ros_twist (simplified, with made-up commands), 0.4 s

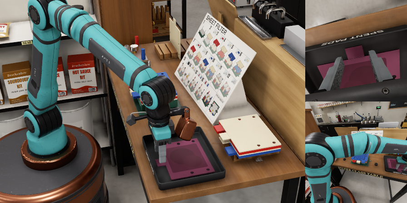R 336 -700 41, 0 0 -100, 17 99 0, 48. Camera -73 -1692 897, 31 79 -52, 92 -39 -4

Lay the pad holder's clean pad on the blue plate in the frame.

twist: {linear: {x: 0.034, y: 0.146, z: 0.157}, angular: {x: 0.00, y: 0.00, z: 0.00}}
gripper: {position: 0.048}
